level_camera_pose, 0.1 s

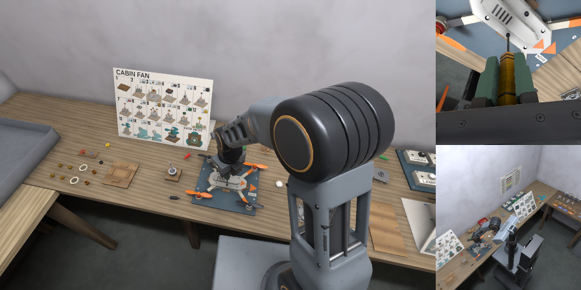R 34 622 367, 0 100 0, 79 0 61, 17. Base. Head 8 52. Camera 748, 0 79 62, 100 0 0
R509656342500600500579500561017 B500500500 E500500

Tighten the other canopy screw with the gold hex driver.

R509657342500600500573500569000
